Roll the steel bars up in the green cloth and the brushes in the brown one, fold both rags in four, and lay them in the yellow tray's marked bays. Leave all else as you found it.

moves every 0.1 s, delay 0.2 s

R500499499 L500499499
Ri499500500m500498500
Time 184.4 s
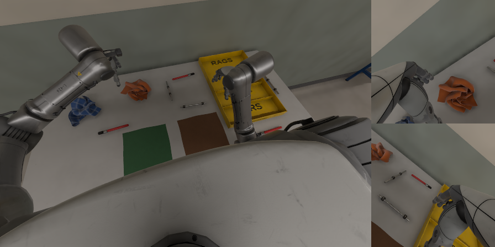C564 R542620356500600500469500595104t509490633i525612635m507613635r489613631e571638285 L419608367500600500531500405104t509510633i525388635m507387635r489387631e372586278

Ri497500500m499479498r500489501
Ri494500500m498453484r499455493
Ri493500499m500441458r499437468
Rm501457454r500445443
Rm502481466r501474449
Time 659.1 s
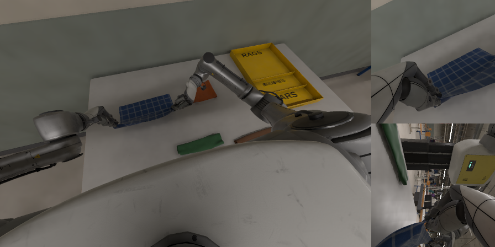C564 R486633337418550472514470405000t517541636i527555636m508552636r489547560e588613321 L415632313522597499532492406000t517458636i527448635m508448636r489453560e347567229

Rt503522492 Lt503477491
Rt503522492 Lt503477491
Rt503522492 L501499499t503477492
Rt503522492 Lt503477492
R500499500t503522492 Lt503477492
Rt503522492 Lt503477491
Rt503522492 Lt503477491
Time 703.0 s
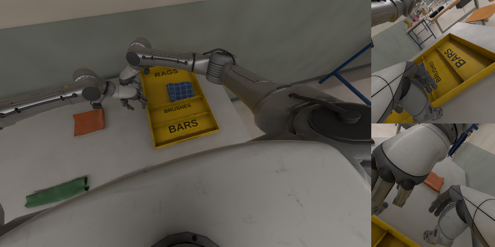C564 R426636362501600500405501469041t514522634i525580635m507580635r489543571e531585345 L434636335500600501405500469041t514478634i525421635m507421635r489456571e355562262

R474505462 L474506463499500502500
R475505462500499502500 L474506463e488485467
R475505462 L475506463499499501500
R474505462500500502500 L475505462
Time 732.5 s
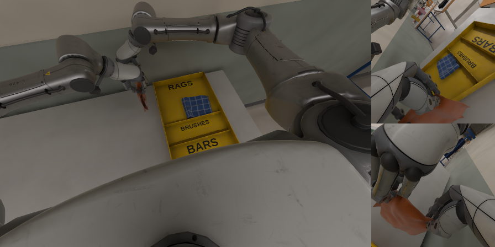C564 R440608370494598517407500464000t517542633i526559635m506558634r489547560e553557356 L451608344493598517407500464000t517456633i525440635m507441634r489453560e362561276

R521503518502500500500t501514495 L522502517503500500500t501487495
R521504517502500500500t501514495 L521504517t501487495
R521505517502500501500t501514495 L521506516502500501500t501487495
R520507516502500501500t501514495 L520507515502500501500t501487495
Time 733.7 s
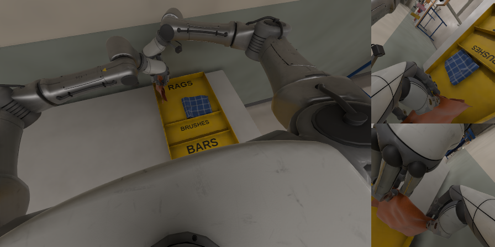C565 R459618388491597522407500463000t517542633i526559635m506558634r489547560e566563354 L469618361491597522407500464000t517456633i525440635m507441634r489453560e379572292

Rt501514495 Lt501487495
Rt501514495 Lt501487495
Rt501514495 Lt501487495
Rt501514495 Lt501487495
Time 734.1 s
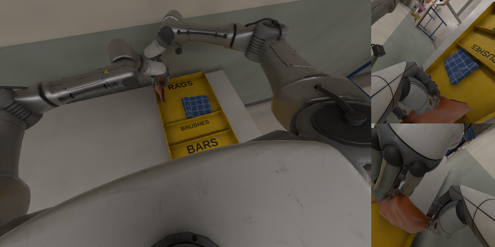C565 R459618388491597522407500463000t517542633i526559635m506558634r489547560e566563354 L469619362491597522407500464000t517456633i525440635m507441634r489453560e379572292

R499499499t501514495 Lt501487495
Rt501514495e496497501 L499498499t501487495
Rt501514495 Lt501487495
Rt501514495 L500499498t501487495
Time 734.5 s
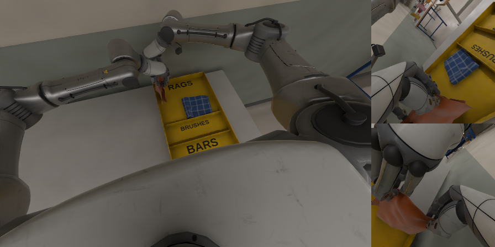C565 R458618388491597522407500463000t517542633i526559635m506558634r489547560e565563354 L469619362491597522407500464000t517456633i525440635m507441634r489453560e379572292

R500499498t501514495 Lt501487495
Rt501514495 Lt501487495
Rt501514495 L500499499t501487495
Rt501514495 Lt501487495
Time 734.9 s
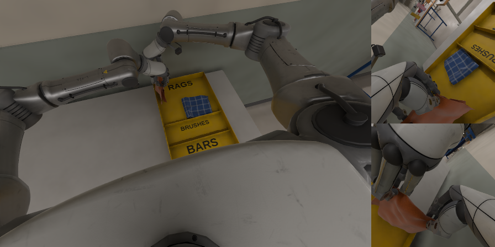C565 R458619388491597522407500463000t517542633i526559635m506558634r489547560e565562354 L469619362491597522407500464000t517456633i525440635m507441634r489453560e379572292

Rt501514495 Lt501487495
Rt501514495 Lt501487495
Rt501514495 Lt501487495
Rt501514495 Lt501487495
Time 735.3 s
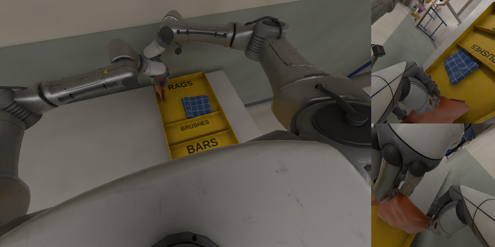C565 R458619388491597522407500463000t517542633i526559635m506558634r489547560e565562354 L469619362491597522407500464000t517456633i525440635m507441634r489453560e379572291

Rt501514495 Lt501487495
Rt501514495 Lt501487495
Rt501514495 Lt501487495
Rt501514495 Lt501487495
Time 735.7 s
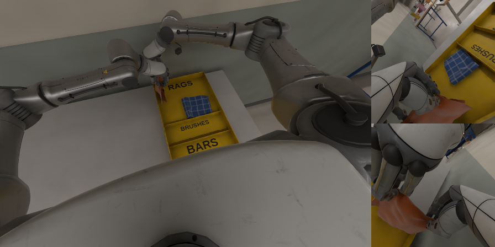C565 R458619388491597522407500463000t517542633i526559635m506558634r489547560e565562354 L469619362491597522407500464000t517456633i525440635m507441634r489453560e379572291

R501501499t501514495 L502502500t501487495
R503504500t501514495 L503505500t501487495
R506508502t501514495 L506508501t501487495
R508510503500500501500t501514495 L508509503500500501500t501487495
R511511504t501514495 L511510504500500502500t501487495
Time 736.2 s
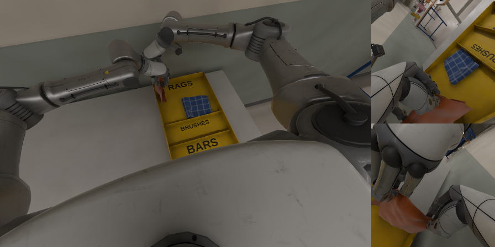C565 R459620389491597522407500463000t517542633i526559635m506558634r489547560e566563354 L470620362491597522407500464000t517456633i525440635m507441634r489453560e380573292

R513509505500500502500t501514495 L513510504499500503500t501487495
R514509505499501502500t501514495 L515509505499500503500t501487495
R515508505499501503500t501514495 L515508505500500503500t501487495
R515508505500500503500t501514495 L515508505500500503500t501487495
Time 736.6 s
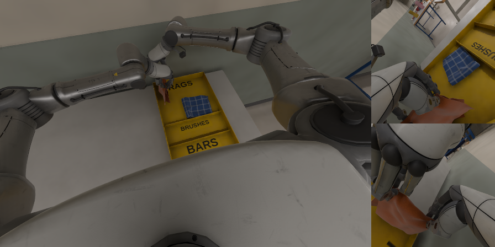C565 R464625391489597522407498463000t517542633i526559635m506558634r489547560e570566352 L474625364488597521407496464000t517456633i525440635m507441634r489453560e386575296

R515508505500500503500t501514495 L515508504500500504500t501487495
R514509505499500503500t501514495 L515508505500500504500t501487495
R515510505499500504500t501514495 L514509505500500504500t501487495
R514509504500500504500t501514495 L514509504499500503500t501487495
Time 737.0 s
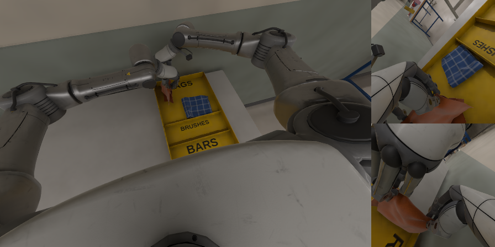C565 R470628393485597521407493464000t517542633i526559635m506558634r489547560e575570350 L480629367483596520407491464000t517456633i525440635m507441634r489453560e393576301

R514509504500500503500t501514495 L514509504499500504500t501487495
R512510504499500503500t501514495 L513510504499500504500t501487495
R512511505498500504500t501514495 L512511504499500504500t501487495
R512512505498500504500t501514495 L512511505499500504500t501487495
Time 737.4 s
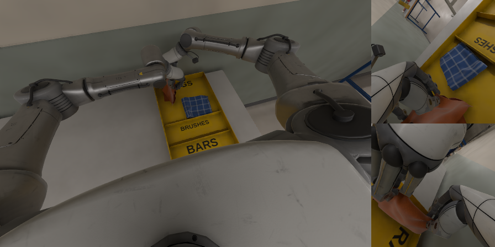C565 R475633396480596520407488464000t517542633i526559635m506558634r489547560e579574348 L486633369478596519408485464000t517456633i525440635m507441634r489453560e401577305

R512512504499500503500t501514495 L512510505499500504500t501487495
R511511503499500503500t501514495 L511510504499500504500t501487495
R510509503499500503500t501514495 L510510503499500503500t501487495
R507507502t501514495 L508507502500500502500t501487495
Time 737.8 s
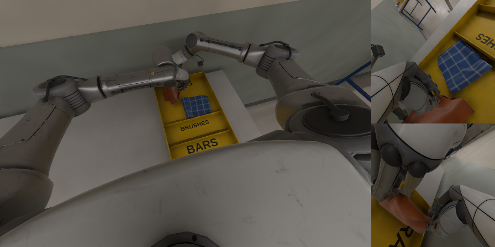C565 R480638398475595518408482464000t517542633i526559635m506558634r489547560e581578346 L491638372472595516409479464000t517456633i525440635m507441634r489453560e410578308

R504504501500500501500t501514495 L505504501500500502500t501487495
Rt501514495 Lt501487495
Rt501514495 Lt501487495
R500499499t501514495 Lt501487495
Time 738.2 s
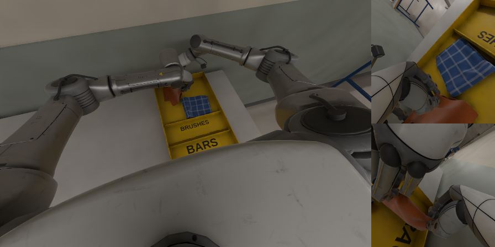C565 R483641399472594517409479464000t517542633i526559635m506558634r489547560e582580345 L494641373469594515410475465000t517456633i525440635m507441634r489453560e414578310

Rt501514495 Lt501487495
Rt501514495 L500499499t501487495
R501501499500501501500t501514495 L502501500t501487495
R503503500t501514495e498502500 L503503500500501501500t501487495
R507506501499501502500t501514495e499504499 L505506501500502503500t501487495
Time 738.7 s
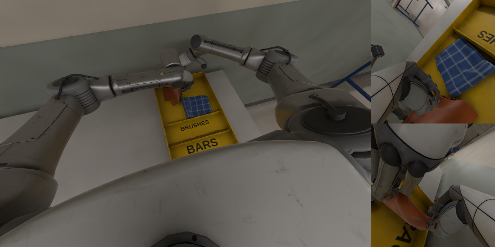C565 R483641400472594517409479464000t517542633i526559635m506558634r489547560e582581345 L494641373469594515410475465000t517456633i525440635m507441634r489453560e414578310

R509508502499501503500t501514495 L507508502500502504500t501487495
R510510503499501504500t501514495 L509510502499501504500t501487495
R510510504500502504500t501514495 L510510502499501504500t501487495
R510510503500502503500t501514495 L509510503500502504500t501487495
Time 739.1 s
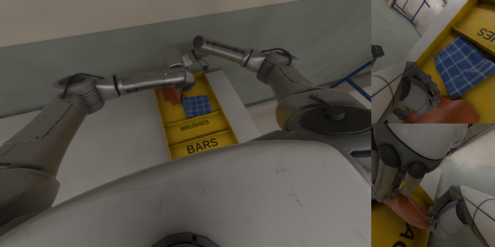C565 R486644401469594516409476466000t517542633i526559635m506558634r489547560e583583343 L496644374465592515410471467000t517456633i525440635m507441634r489453560e420578311

R510510503500502503500t501514495 L508510503500502504500t501487495
R510511503499501503500t501514495 L509510502499502504500t501487495
R510511503499501504500t501514495 L509510502499501504500t501487495
R510511503499502504500t501514495 L509511503500501503500t501487495
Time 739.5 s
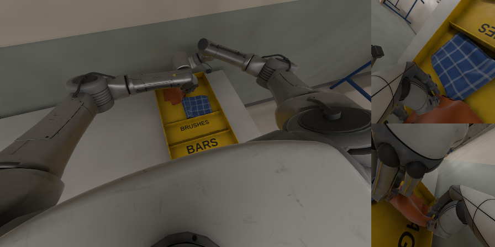C565 R491649403464592516410471469000t517542633i526559635m506558634r489547560e584587341 L500649376460590515411466469000t517456633i525440635m507441634r489453560e429579313

R510511503499502503500t501514495 L509511503500501503500t501487495
R509510503499501503500t501514495 L509510502499501503500t501487495
R508509503t501514495 L507509502499501503500t501487495e523498501
R506507502500501502500t501514495 L505507501500501502500t501487495e517496502
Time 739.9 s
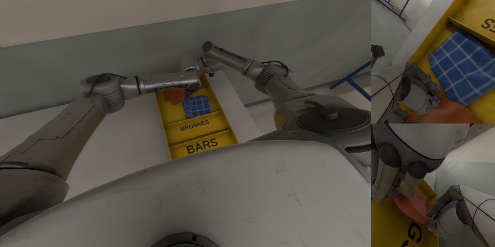C565 R495654405460590516411465471000t517542633i526559635m506558634r489547560e583591338 L504654378455588514413460471000t517456633i525440635m507441634r489453560e438580313

R504504500t501514495 L504503500t501487495e513496503
R501501499500500501500t501514495 L501500499500500501500t501487495e508497501
R500499499t501514495 L500499498t501487495
Rt501514495 Lt501487495
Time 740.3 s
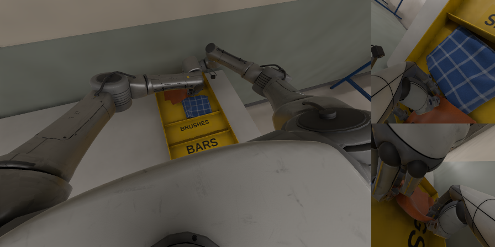C565 R497657406457589516412463472000t517542633i526559635m506558634r489547560e583593338 L506657379453587514414458472000t517456633i525440635m507441634r489453560e442578314

Rt501514495 Lt501487495
Rt501514495 Lt501487495
Rt501514495 L500499499t501488496m500505498
Rt501514495 L501498499t500497498i499501499m500499499r500502503e505496501
Rt501514495 L503497499t498509501i500492500m500491501r500501505e507493502
Rt501514495 L503497500t498514501i500488500m500487501r500503509e508492502
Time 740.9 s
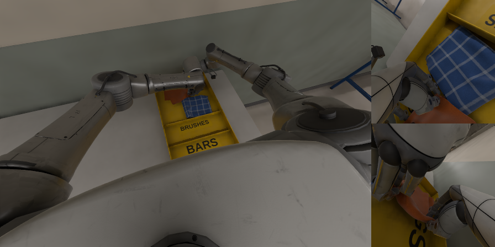C565 R497657406457589515412462472000t517542633i526559635m506558634r489547560e583593338 L506657379453587513414457472000t517457633i525440635m507441634r489453560e443577314

Rt501514495 L503497500t497516501i501488500m500488501r501502508e507493501
Rt501514495 L502497500t498509500m500494500r500501505
Rt501514495 L503497500i500498500r500500502
Rt501514495 L503497499r500500501
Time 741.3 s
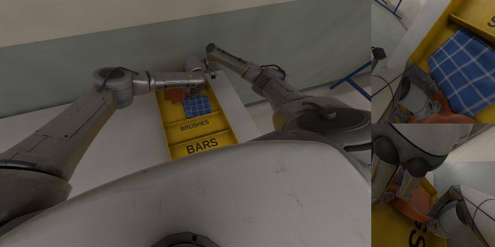C565 R497657406457589515412462472000t517542633i526559635m506558634r489547560e582593338 L508656379452587514414457472026t515471634i526428635m507428635r489457570e445574315

Rt501514495 L503497499t500499500
Rt501514495 L503497499
Rt501514495 L503498499
Rt501514495
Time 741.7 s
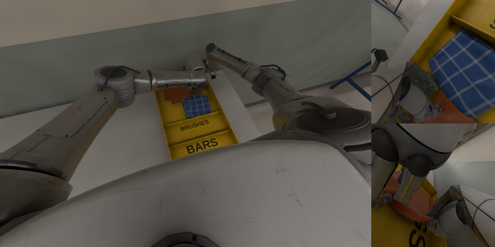C565 R497657406457589515412462472000t517542633i526559635m506558634r489547560e583593338 L509656380453587513414457472028t515472634i525427635m507427635r489456571e447574315

Rt501514495
Rt501514495
Rt501514495
Rt501514495
Rt501514495
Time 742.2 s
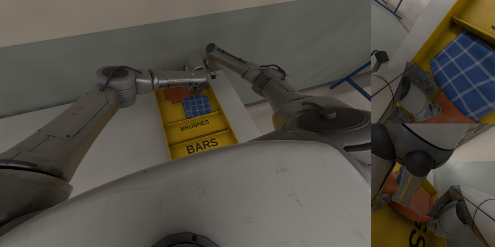C565 R497657406457589515412462472000t517542633i526559635m506558634r489547560e583593338 L510656380453587513414457472028t515471634i525427635m507427635r489457571e447574315

Rt501514495
Rt501514495 L498499498
Rt501514495
Rt501514495
Rt501514495
Rt501514495 L500498499
Rt501514495 L501496499
Rt501514495 L502493499
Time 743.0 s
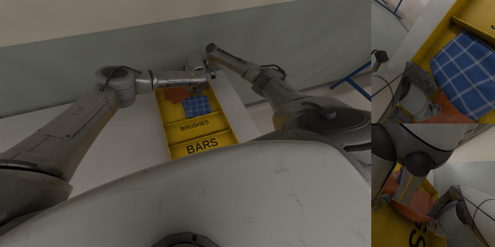C565 R497657406457589515412462472000t517542633i526559635m506558634r489547560e583593338 L510656380453587513414457472028t515471634i525427635m507427635r489457571e447574315

Rt501514495 L503489499e505491502
Rt501514495 L504485499e507482505
Rt501514495 L502482499e502482504
Rt501514495 L500481497e497486503
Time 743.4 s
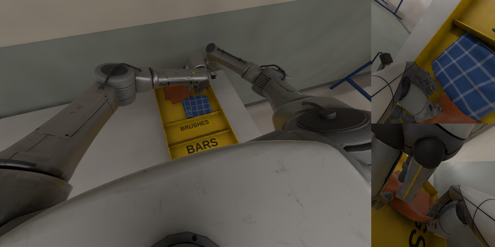C565 R497657406457589515412462472000t517542633i526559635m506558634r489547560e583593338 L511652380452587514414457472028t515471634i525427635m507427635r489457571e448570316

Rt501514495 L495482494e490494502
Rt501514495 L491484493e486497501
Rt501514495 L487489493
Rt501514495 L485494492500500500500
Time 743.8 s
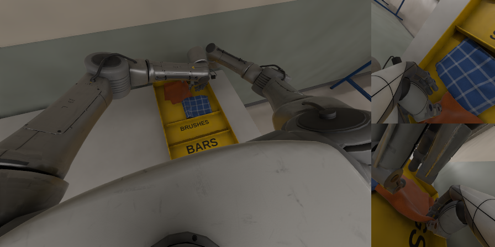C565 R497657406457589515412462472000t517542633i526559635m506558634r489547560e582593338 L510645379453587514414458472027t515471634i525427635m507427635r489456571e443565317

Rt501514495 L483498491
Rt501514495 L481500491
Rt501514495 L480501491
Rt501514495 L480501491
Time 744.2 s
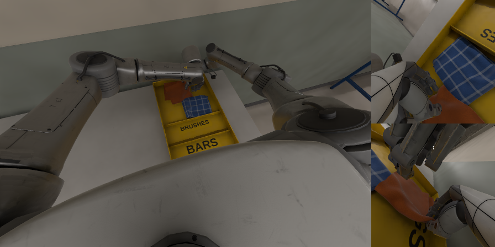C565 R497657406457589515412462472000t517542633i526559635m506558634r489547560e583593338 L503644376453587514414458472027t515471634i525427635m507427635r489456571e434565317

Rt501514495 L480501490
Rt501514495 L480501490
Rt501514495 L480501491
Rt501514495 L480501491
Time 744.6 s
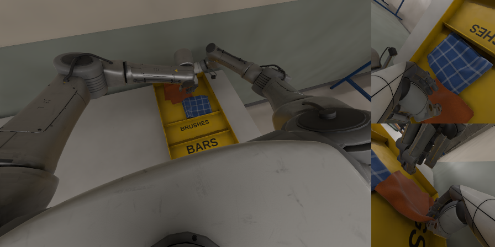C565 R497657406457589515412462472000t517542633i526559635m506558634r489547560e583593338 L495644372453587514414458472027t515471634i525427635m507427635r489456571e425565316

Rt501514495 L480501491
Rt501514495 L480501491e483499496
Rt501514495 L481502491e484498496
Rt501514495 L481502491
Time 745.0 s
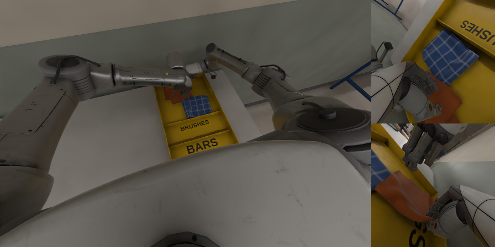C565 R497657406457589515412462472000t517542633i526559635m506558634r489547560e583593338 L487645369453587514414458472027t515471634i525427635m507427635r489456571e416565314

Rt501514495 L482505491
Rt501514495 L484507492
Rt501514495 L488511493
Rt501514495 L490512494
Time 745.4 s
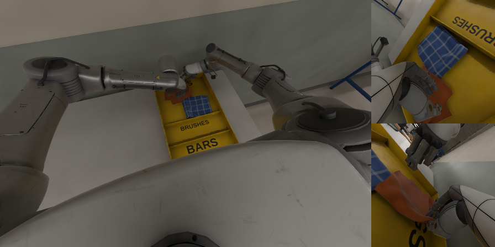C565 R497657406457589515412462472000t517542633i526559635m506558634r489547560e583593338 L480648366453587514414458472027t515471634i525427635m507427635r489456571e409566312

Rt501514495 L493511495
Rt501514495 L495508496
Rt501514495 L497504497
Rt501514495 L498501498
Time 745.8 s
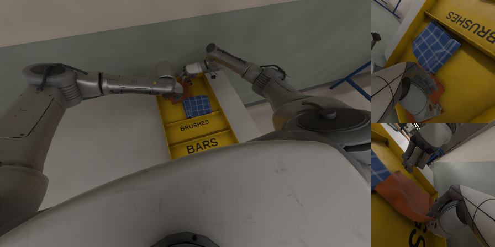C565 R497657406457589515412462472000t517542633i526559635m506558634r489547560e583593338 L477652364453587514414458472027t515471634i525427635m507427635r489456571e407569310

Rt501514495
Rt501514495
Rt501514495
Rt501514495 L499500499
Rt501514495 L499501499
Rt501514495 L500503499
Rt501514495 L500504499
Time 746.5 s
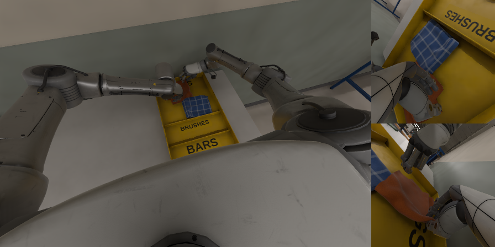C565 R497657406457589515412462472000t517542633i526559635m506558634r489547560e583593338 L476653364453587514414457472027t515471634i525427635m507427635r489456571e407569310

Rt501514495 L499506499
Rt501514495 L499507499
Rt501514495 L500507499
Rt501514495 L500506499
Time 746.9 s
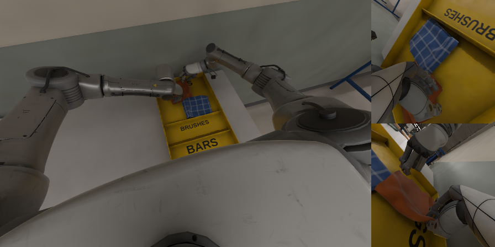C565 R497657406457589515412462472000t517542633i526559635m506558634r489547560e583593338 L476656365453587514414457472027t515471634i525427635m507427635r489456571e408571310

Rt501514495 L499504499
Rt501514495 L499502499
Rt501514495
Rt501514495
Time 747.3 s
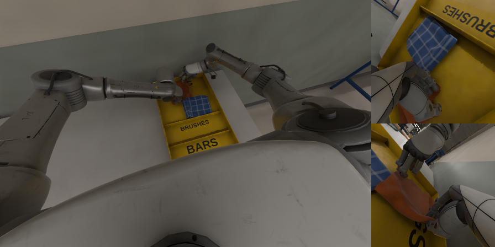C565 R497657406457589515412462472000t517542633i526559635m506558634r489547560e583593338 L477658365453587514414457472027t515471634i525428635m507427635r489456571e408573310

Rt501514495
Rt501514495 Li501499501
Rt501514495
Rt501514495 Li501498501
Rt501514495 L498500499501500500500
Rt501514495 L496500499
Rt501514495 L495500499502500501500i500497501
Rt501514495 L494500500502500501500
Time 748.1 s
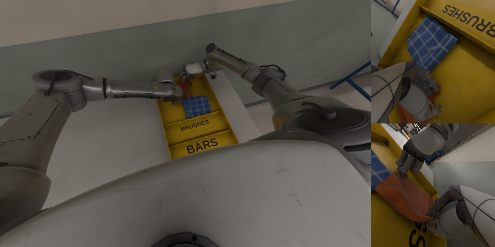C565 R497657406457589515412462472000t517542633i526559635m506558634r489547560e583593338 L476658365453587514414458472027t515471634i526429635m507427635r489456571e407573309

Rt501514495 L494500500502500501500
Rt501514495 L494501500502500501500i500496500
Rt501514495 L495501500502500501500
Rt501514495 L495501500502500501500
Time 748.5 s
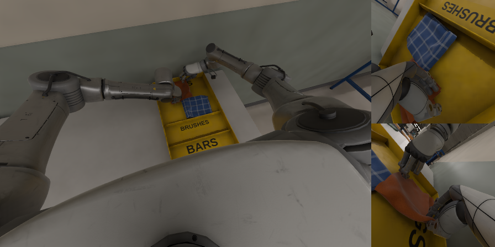C565 R497657406457589515412462472000t517542633i526559635m506558634r489547560e583593338 L474658366452586516414458471027t515471634i525428636m507427635r489456571e406573309

Rt501514495 L494500500502500501500
Rt501514495 L494500500502500500500i501497501
Rt501514495 L494501501502500500500
Rt501514495 L494501501
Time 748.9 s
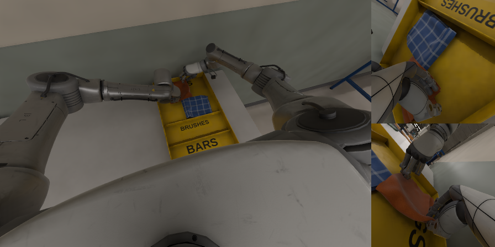C565 R497657406457589515412462472000t517542633i526559635m506558634r489547560e583593338 L472658366451585519415458470028t515471634i525427635m507427635r489456571e404573308

Rt501514495 L494501500501500501500
Rt501514495 L495501500501500501500
Rt501514495
Rt501514495
